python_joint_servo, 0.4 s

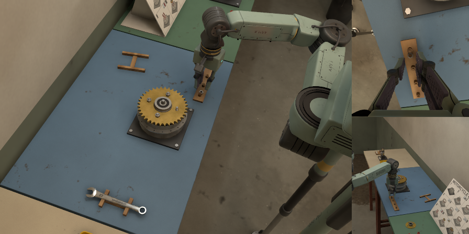R joints 90 94 -78 125 -80 97 -52, 568 -174 55, 0 0 -100, 100 -2 0, 22. Torso joints 618. Base. Camera 337 621 903, 23 -57 -79, -89 -46 8
arm.servo_j([1.569, 1.641, -1.364, 2.190, -1.393, 1.699, -0.908])
arm.gripper.move(0.022)
torso.move(0.618)
base.move(0.000, 0.000, 0.000)

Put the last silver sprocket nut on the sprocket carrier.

arm.servo_j([1.576, 1.609, -1.423, 2.205, -1.452, 1.670, -0.933])
arm.gripper.move(0.019)
